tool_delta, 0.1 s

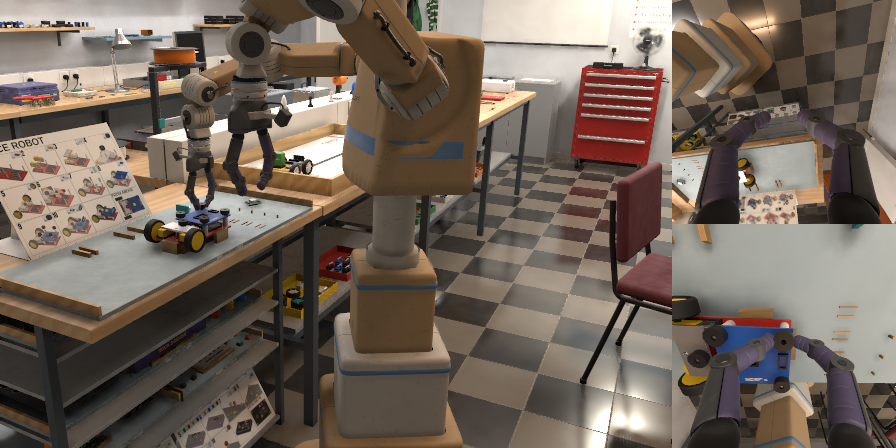R -356 500 1655, 0 100 -1, 49 1 87, 19, tips 0 -18 146, 0 17 146. L -141 287 1069, 0 100 1, -57 1 -82, 31, tips 0 24 146, 0 -23 147. Base. Camera 588, 0 32 95, 100 -2 0

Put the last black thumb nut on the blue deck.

R500502500499500558485t500514495i500483493 L500500500500500500501t500500500i500500500
